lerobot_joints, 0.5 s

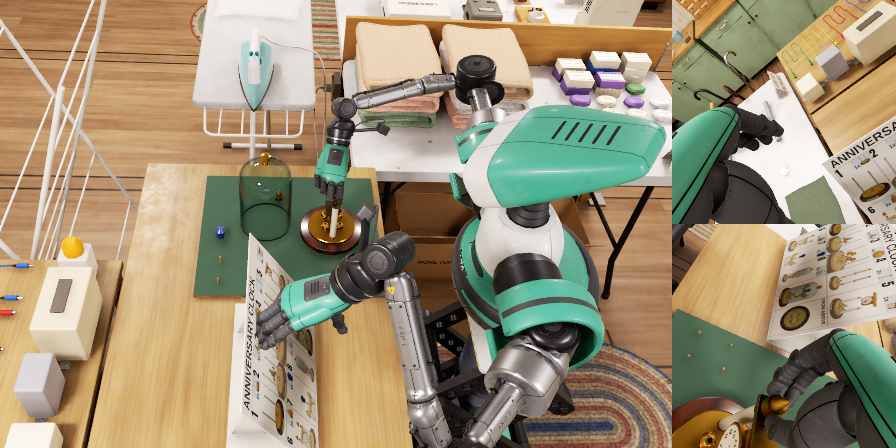R joints 90 100 -94 116 122 -66 -71, 340 -345 188, 0 0 -100, 22 98 0, 13, tips 14 30 124, 24 59 126, 6 58 125, -10 40 59, -21 40 54. L joints 90 53 -36 113 74 -115 45, 437 240 490, 0 0 -100, -100 0 0, 96, tips 15 12 123, 21 -106 124, 4 -106 125, -13 -107 122, -28 -104 102. Torso joints 289. Base. Camera 473 801 1336, -8 -67 -73, -100 4 7
{"right_j1.pos": 89.6, "right_j2.pos": 100.1, "right_j3.pos": -94.0, "right_j4.pos": 116.2, "right_j5.pos": 121.9, "right_j6.pos": -66.1, "right_j7.pos": -71.3, "right_grip.pos": 14, "right_thumb_x.pos": 13.7, "right_thumb_y.pos": 30.3, "right_thumb_z.pos": 123.9, "right_index_x.pos": 24.1, "right_index_y.pos": 59.3, "right_index_z.pos": 125.5, "right_middle_x.pos": 5.6, "right_middle_y.pos": 57.8, "right_middle_z.pos": 125.3, "right_ring_x.pos": -9.6, "right_ring_y.pos": 40.3, "right_ring_z.pos": 59.2, "right_little_x.pos": -21.3, "right_little_y.pos": 40.4, "right_little_z.pos": 53.7, "left_j1.pos": 89.7, "left_j2.pos": 53.0, "left_j3.pos": -35.7, "left_j4.pos": 113.0, "left_j5.pos": 73.6, "left_j6.pos": -115.2, "left_j7.pos": 44.7, "left_grip.pos": 100, "left_thumb_x.pos": 15.0, "left_thumb_y.pos": 12.0, "left_thumb_z.pos": 123.1, "left_index_x.pos": 21.1, "left_index_y.pos": -105.7, "left_index_z.pos": 124.2, "left_middle_x.pos": 4.0, "left_middle_y.pos": -106.2, "left_middle_z.pos": 125.3, "left_ring_x.pos": -12.5, "left_ring_y.pos": -106.9, "left_ring_z.pos": 121.5, "left_little_x.pos": -28.1, "left_little_y.pos": -104.4, "left_little_z.pos": 102.2, "t1.pos": 289.4, "forward.pos": 0.0, "left.pos": 0.0, "turn_left.pos": 0.0}

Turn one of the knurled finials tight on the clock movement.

{"right_j1.pos": 88.3, "right_j2.pos": 114.9, "right_j3.pos": -96.8, "right_j4.pos": 137.1, "right_j5.pos": 82.2, "right_j6.pos": -42.7, "right_j7.pos": 0.6, "right_grip.pos": 1, "right_thumb_x.pos": 16.8, "right_thumb_y.pos": 41.6, "right_thumb_z.pos": 121.0, "right_index_x.pos": 23.0, "right_index_y.pos": 51.9, "right_index_z.pos": 123.3, "right_middle_x.pos": 5.4, "right_middle_y.pos": 50.8, "right_middle_z.pos": 122.2, "right_ring_x.pos": -10.6, "right_ring_y.pos": 42.0, "right_ring_z.pos": 55.8, "right_little_x.pos": -21.3, "right_little_y.pos": 41.4, "right_little_z.pos": 51.7, "left_j1.pos": 88.7, "left_j2.pos": 53.5, "left_j3.pos": -35.7, "left_j4.pos": 113.8, "left_j5.pos": 73.5, "left_j6.pos": -114.6, "left_j7.pos": 44.9, "left_grip.pos": 100, "left_thumb_x.pos": 15.0, "left_thumb_y.pos": 12.0, "left_thumb_z.pos": 123.1, "left_index_x.pos": 21.1, "left_index_y.pos": -105.7, "left_index_z.pos": 124.2, "left_middle_x.pos": 4.0, "left_middle_y.pos": -106.2, "left_middle_z.pos": 125.3, "left_ring_x.pos": -12.5, "left_ring_y.pos": -106.9, "left_ring_z.pos": 121.5, "left_little_x.pos": -28.1, "left_little_y.pos": -104.4, "left_little_z.pos": 102.2, "t1.pos": 294.8, "forward.pos": 0.0, "left.pos": 0.0, "turn_left.pos": 0.0}
